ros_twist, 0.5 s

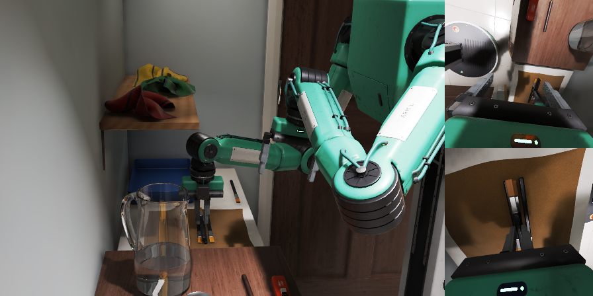R 558 -55 29, 0 0 -100, -100 -1 0, 12. L 374 132 234, 18 0 -98, 98 0 18, 110. Base. Camera 640 1175 618, -10 -95 -30, -99 10 2

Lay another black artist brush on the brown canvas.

right_twist: {linear: {x: 0.000, y: -0.003, z: -0.001}, angular: {x: 0.00, y: 0.00, z: 0.00}}
right_gripper: {position: 0.009}
left_twist: {linear: {x: 0.000, y: 0.000, z: 0.000}, angular: {x: 0.00, y: 0.00, z: 0.00}}
left_gripper: {position: 0.110}
cmd_vel: {linear: {x: 0.000, y: 0.000}, angular: {z: 0.000}}
